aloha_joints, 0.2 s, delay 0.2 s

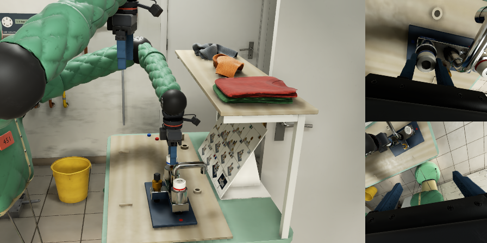R joints 127 40 -83 113 129 -105 80, 538 -97 1376, 0 0 -100, 0 -100 0, 110. L joints 108 43 -107 119 99 -80 84, 659 126 984, 0 0 -100, 18 -98 0, 39. Torso joints 616. Camera 712 -1147 1593, -2 94 -35, 100 3 3
[1.882, 0.752, -1.872, 2.082, 1.720, -1.390, 1.464, 0.35, 2.223, 0.696, -1.452, 1.970, 2.256, -1.836, 1.400, 1.00, 0.616]

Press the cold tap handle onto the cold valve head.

[1.863, 0.751, -1.879, 2.083, 1.697, -1.377, 1.469, 0.27, 2.224, 0.696, -1.452, 1.970, 2.257, -1.836, 1.401, 1.00, 0.616]
